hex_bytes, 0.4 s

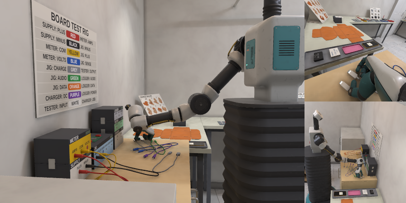R -59 325 1379, -28 88 38, 81 0 59, 15, tips 17 26 106, 17 68 108, 6 44 74, -10 40 66, -21 39 59. Base. Camera 1198, 0 8 100, 100 1 0

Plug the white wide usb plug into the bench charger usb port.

7FF8077FC800800800E9380E8428008107C0801800800800800800800800800800800800800
